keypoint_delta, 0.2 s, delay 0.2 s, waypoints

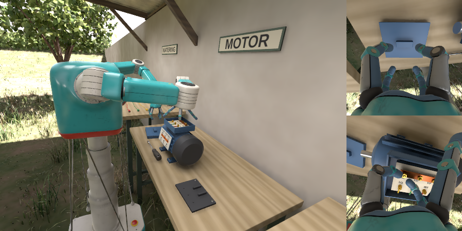R 57 324 912, 0 100 0, -11 0 -99, 14, tips 0 -14 111, 95 0 110, 0 14 111, -96 0 108. L -110 396 1134, 1 100 0, 86 -1 -50, 64, tips 0 38 123, 38 0 123, 0 -39 123, -38 0 123. Base. Camera 1291, 2 32 95, 100 -5 0

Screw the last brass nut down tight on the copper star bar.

R501499500481501501517501498t500500500i502500499m500499499r500500500 L500500500t500500500i501500500m500500500r499500500 B500500500
